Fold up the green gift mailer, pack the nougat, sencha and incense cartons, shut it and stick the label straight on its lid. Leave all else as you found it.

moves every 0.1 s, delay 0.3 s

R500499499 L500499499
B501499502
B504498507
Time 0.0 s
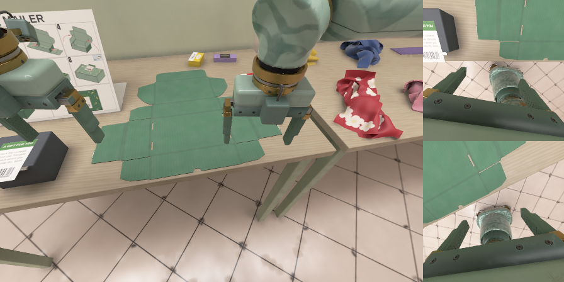C550 R519571308500600499600500498110e589512290 L432561301500600500600500498110e372510261

R500500500 L500500500 B509495515
B513493522
B516491528
B519490532
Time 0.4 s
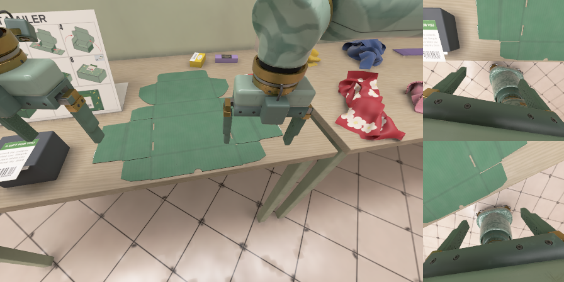C549 R519571308500600499600500498110e589512289 L432561301500600501600500498110e372510262

B521489534
B521488535
B521488535
B519490532
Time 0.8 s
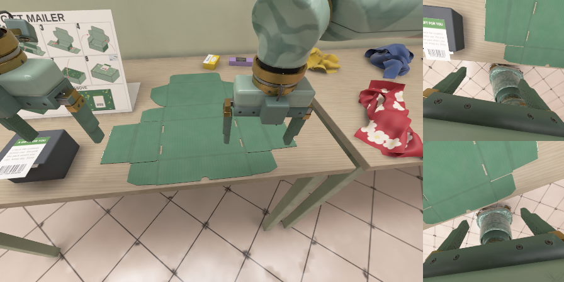C549 R519571308500600499600500498110e590512288 L432561301500600501600500498110e372510262

B516491527
B513493522
B509495515
B505498507
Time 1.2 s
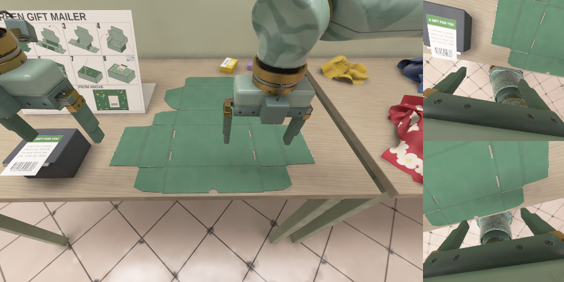C550 R519571308500600499600500498110e589512288 L432561301500600500600500498110e372510261

hold
hold
hold
hold
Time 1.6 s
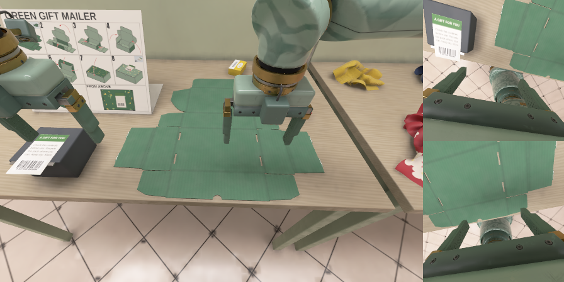C550 R519571308500600499600500498110e589512290 L432561301500600500600500498110e372510261

hold
R499499498500501501500
R497500496498502502500
R494500494497503504500e501501500
R491500492495505506500e501499499
R488498489494508508500e504499498
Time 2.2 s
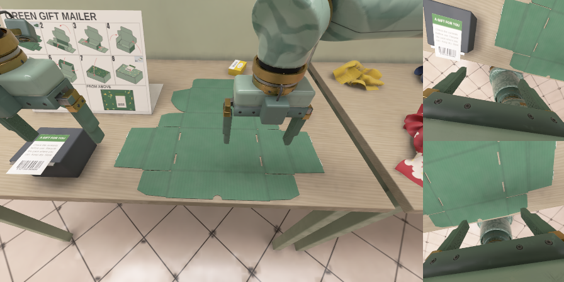C550 R518571308500600499600500498110e589512290 L432561301500600500600500498110e372510261

R486497487492510510500e504503499
R483496485490512511500e504503499
R480494483488514513500e506503498
R476491480485516514500e507506499
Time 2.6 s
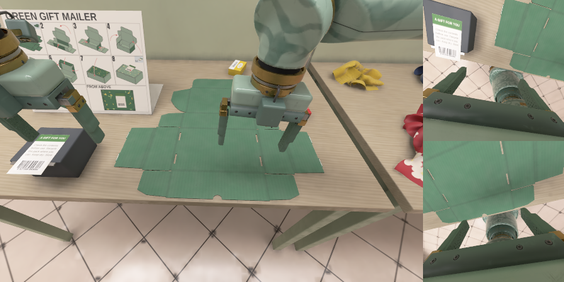C549 R515571305492599493599508490110e590512290 L432561301500600500600500498110e372510261

R474487480482519515500e509506498
R472482482479522516500e509505497
R470475483477525517500e510504496
R470470485473527517500e510505496
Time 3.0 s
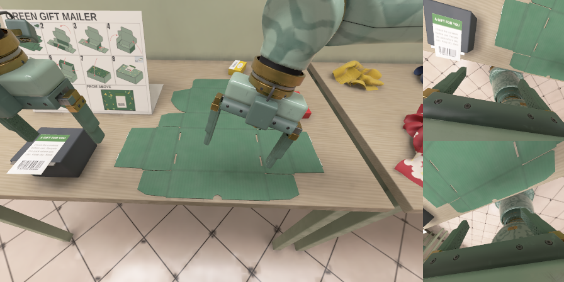C549 R507569298472594480593520468110e592514289 L432561301500600500600500498110e372510261

R470466491469529517500e512508496
R471459497465531517500e511508496
R474456503461532517500e511509496
R478454513457533516500e513509495
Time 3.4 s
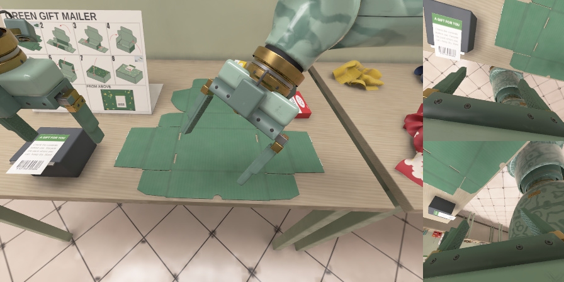C549 R495559291444576466570522432110e595515288 L432561301500600500600500498110e372510261

R483453523453534515500e512509495
R489455533450535515500e512510495
R497460542447535515500e513511494
R505468550444535515500e513509493
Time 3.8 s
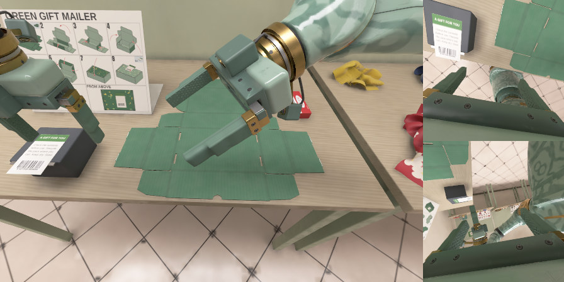C550 R484542292415541468529486405110e599518286 L432561301500600500600500498110e372510261

R513478554443534516500e511507493
R520490557441534516500
R526501557441533515500
R532511553441533515500
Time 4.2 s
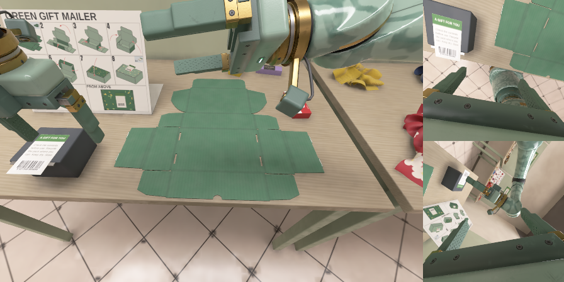C550 R481526309400508497495424436110e604521284 L432561301500600500600500498110e372510261

R536521545442534515500e509503493
R539529536444534514500e507499493
R540535526447534512500e507497493
R541539515449533511500e506496493
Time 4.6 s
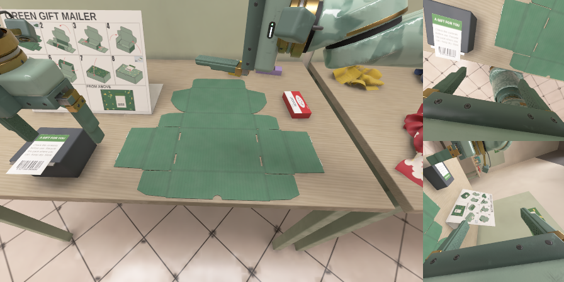C550 R491525332409505540503402517110e608523281 L432561301500600500600500498110e372510261

R541541503452533509500e504495494
R540540492454533507500e504494494
R538538483457532505500e503494495
R537534475461530502500e502493495
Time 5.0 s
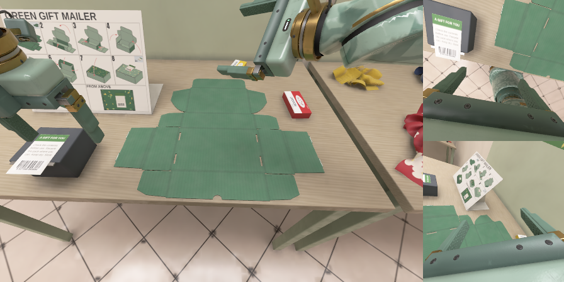C550 R507539344432533565540443572110e611523278 L432561301500600500600500498110e372510261

R535531470464528500500e502496496
R533525466467526498500e502495496
R530520463470524496500e502494496
R527515462473522495500e501495497
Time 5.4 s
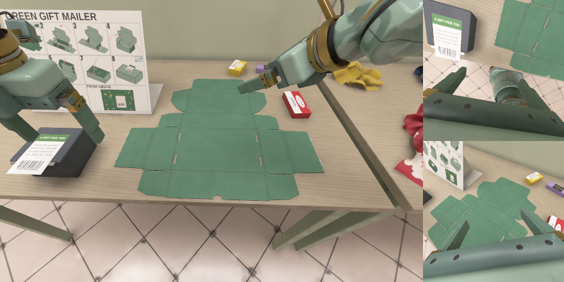C550 R523555338457569559576493565110e613521276 L432561301500600500600500498110e372510261

R525510463476519494500e502495497
R523507466479517493500e502496498
R520504469482514493500e500497499
R517502472485512494500e501496498 Le501499500
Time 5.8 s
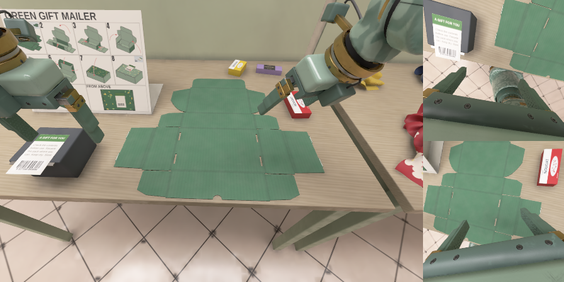C550 R536564324477590536594511533110e614519273 L432561301500600500600500498110e372510261

R516500475487510494500e500497498
R514499479489508494500e500497498
R511498483491506495500e501497498
R508499487493505496500e501499499
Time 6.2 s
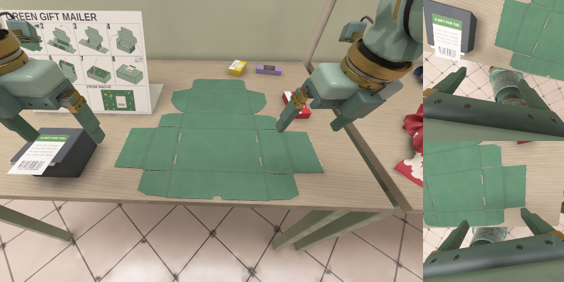C549 R545566311490598515599508510110e615519272 L432561301500600500600500498110e372510261

R506498491496504497500e500500500
R504499494497502498500
hold
hold
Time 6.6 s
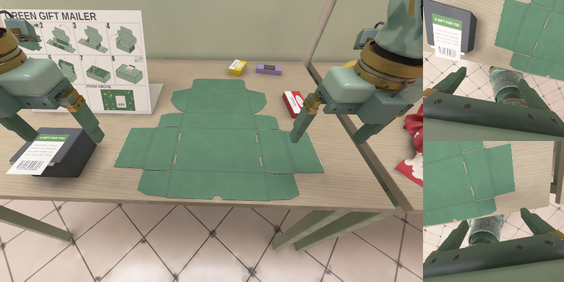C550 R549565304498600502600502499110e616518271 L432561301500600500600500498110e372510261

hold
hold
L502500499500499499500
L506500497499498497500
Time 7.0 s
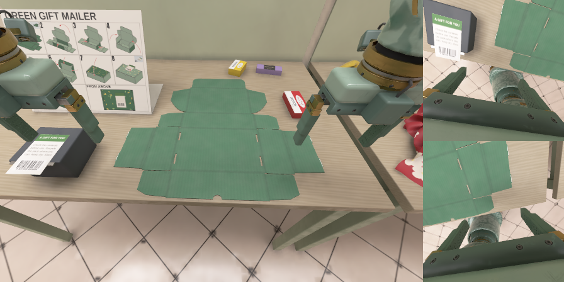C550 R550565302500600500600500498110e616518271 L432561301500600500600500498110e372510261

L510500496498496495500
L514501495497494493500e501499501
L518501494496492491500e501496499
L522499492495490490500e501497500
L526498490493488488500e501499501
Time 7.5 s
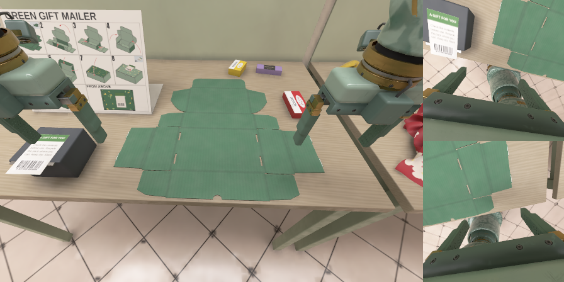C550 R550565302500600500600500498110e616517271 L434561300503600499600497500110e372511261

L530496490491486486500e500500501
L533494489489483484500e500501501
L536490488487480483500e500501501
L539486489484477481500e500500500
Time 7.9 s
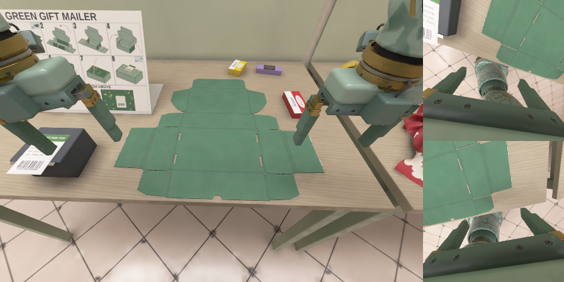C550 R550565303500600500600500498110e616518271 L443561297519598493597483515110e373509262

L542482490480474480500e501499501
L543478493477472480500e501500502
L542473497473469480500e501499501
L541468502469467479500e500501501
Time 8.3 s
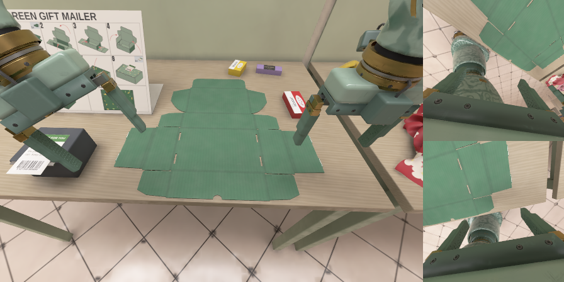C550 R550565303500600500600500498110e616518271 L458557293544588484583467545110e373509262

L538465508465465479500e500501501
L534464516460463479500e501501502
L529464524456462480500e501500502
L522466533453461480500e501500502
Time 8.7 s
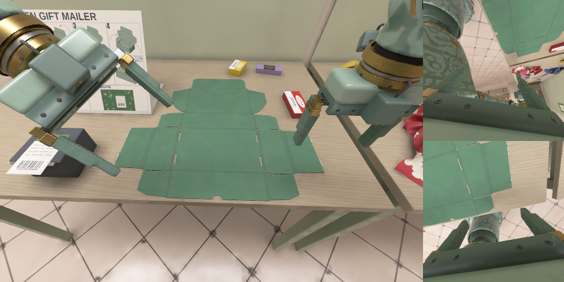C550 R550565302500600500600500498110e616518271 L476547291574565481545475586110e374508263

L514471540450460480500e500500501
L505480546447459480500e500501501
L496490551445459480500e501501502
L488500553445458479500
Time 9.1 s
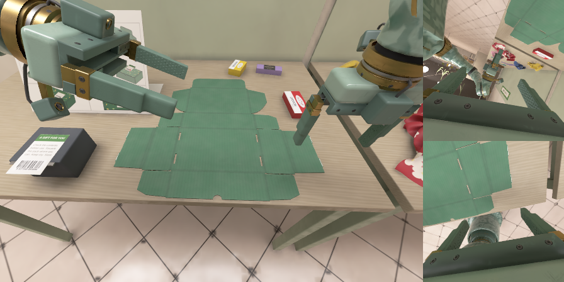C550 R550565302500600500600500498110e616517271 L488532301594533496493529595110e376507264

L481509551445458479500
L475517546446458479500
L472522540448458479500
L470526532450457479500e502506508
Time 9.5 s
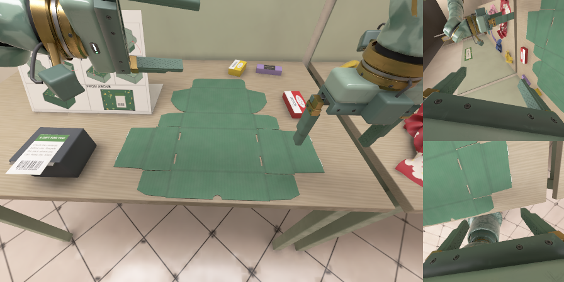C550 R550565302500600500600500498110e616517271 L488527321593518533471590533110e376507265

L469528523452458480500e502508509
L469532512455459481500e502508509
L471534501457460484500e503506509
L473535490459462487500e502506508
